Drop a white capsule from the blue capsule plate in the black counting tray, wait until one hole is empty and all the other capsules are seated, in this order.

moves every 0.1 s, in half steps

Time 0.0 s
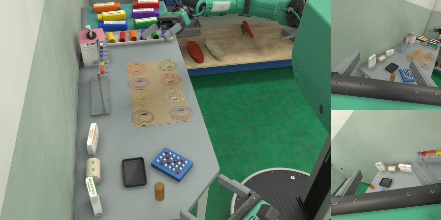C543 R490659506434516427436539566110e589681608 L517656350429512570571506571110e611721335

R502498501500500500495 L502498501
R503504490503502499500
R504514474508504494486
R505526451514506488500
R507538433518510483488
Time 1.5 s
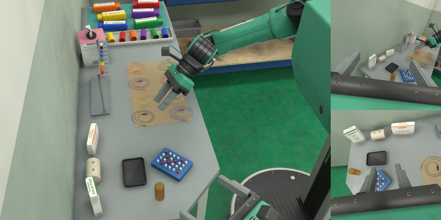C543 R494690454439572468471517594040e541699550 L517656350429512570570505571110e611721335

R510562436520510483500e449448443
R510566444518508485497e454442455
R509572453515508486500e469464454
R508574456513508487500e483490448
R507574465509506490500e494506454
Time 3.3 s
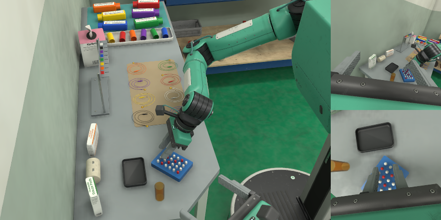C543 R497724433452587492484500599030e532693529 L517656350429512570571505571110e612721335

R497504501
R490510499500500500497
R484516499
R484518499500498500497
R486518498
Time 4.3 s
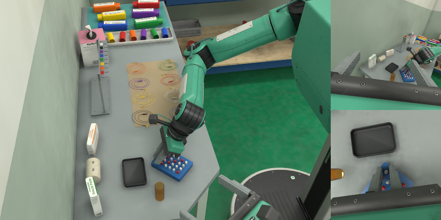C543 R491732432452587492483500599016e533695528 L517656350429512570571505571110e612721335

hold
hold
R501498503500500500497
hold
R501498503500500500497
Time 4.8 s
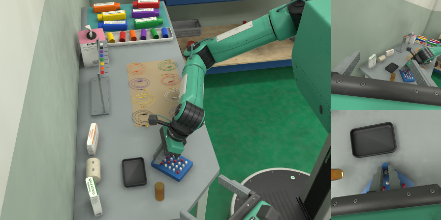C543 R491732432452587492483500599010e533695528 L517656350429512570571505571110e612721335

hold
R502498501499500502497
hold
hold
hold
R501486503
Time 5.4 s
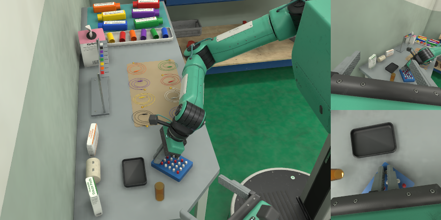C543 R491732432451587492483500599008e533695528 L517656350429512570571505571110e612721335

R501470503
R496456499500498500500
R489452496500494500500
R472454489500484500500
R457462482497474501500
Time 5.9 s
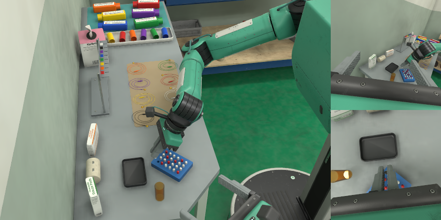C543 R489723431451587490480500598008e530690527 L517656350429512570571505571110e612721335

R451480478497466503500
R451500478499464504500
R452520478499466504500
R458534480497472503500
R472538489497482501500
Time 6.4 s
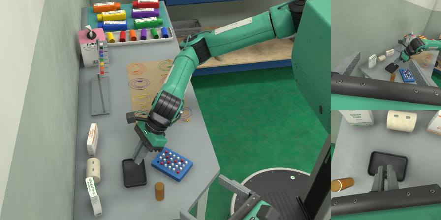C543 R475724424455585474450500586008e528687527 L517656350429512570571505571110e612721335

R487532496499490502500
R496518499
hold
hold
hold
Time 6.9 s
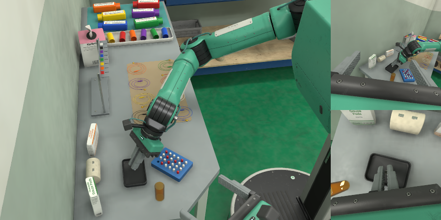C543 R473728423456585472446499584008e529688526 L517656350429512570571505571110e612721335

R501506503
R501512503
R501512503
R501508503500500500521
hold
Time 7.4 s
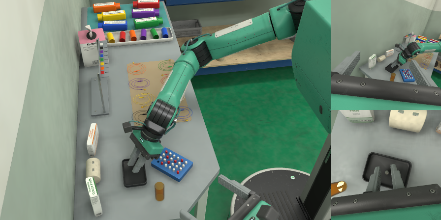C543 R472731423456585472446499584029e530689526 L517656350429512570571505571110e612721335

hold
hold
R504494501498500499506
R504482501
R505466504500500500517
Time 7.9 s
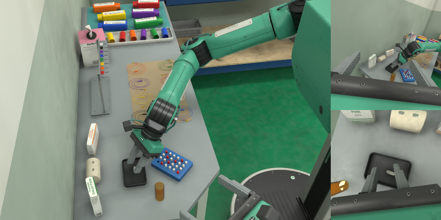C543 R473729423456585471446500584045e529689527 L517656350429512570571505571110e612721335

R510446509
R517434512500500500528
R525424519
R536424524500500500529
R538430525
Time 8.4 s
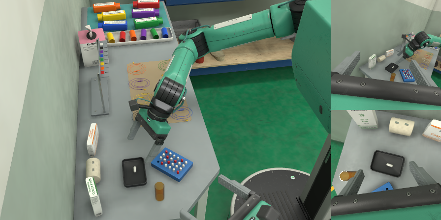C543 R479711428456585472446500584102e527682531 L517656350429512570571505571110e612721335

R534438524500500500509
R525456519
R517472512
R509486505
hold
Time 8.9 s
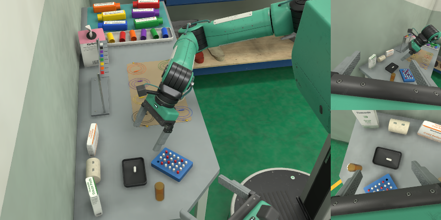C543 R484702431456585472446500584110e526679535 L517656350429512570571505571110e612721335

hold
hold
hold
hold
hold
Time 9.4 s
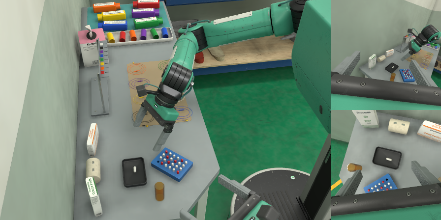C543 R484702431456585472446500584110e526679535 L517656350429512570571505571110e612721335

hold
hold
hold
hold
hold
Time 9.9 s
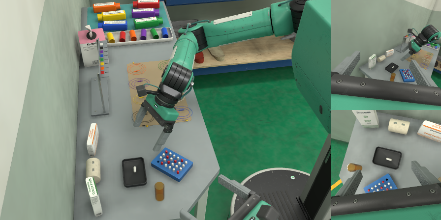C543 R484702431456585472446500584110e526679535 L517656350429512570571505571110e612721335

hold
hold
hold
hold
hold
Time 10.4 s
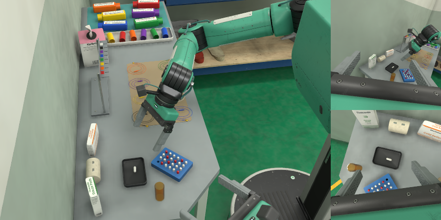C543 R484702431456585472446500584110e526679535 L517656350429512570571505571110e612721335

hold
hold
hold
hold
hold
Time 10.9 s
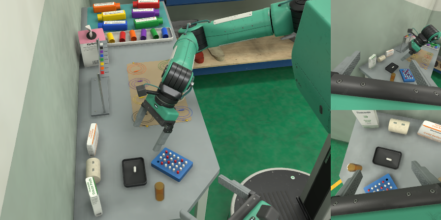C543 R484702431456585472446500584110e526679535 L517656350429512570571505571110e612721335

hold
hold
hold
hold
hold
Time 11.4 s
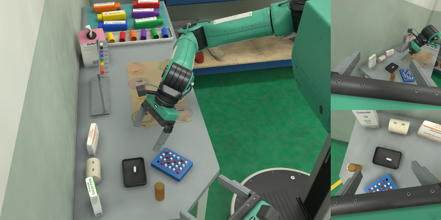C543 R484702431456585472446500584110e526679535 L517656350429512570571505571110e612721335

done
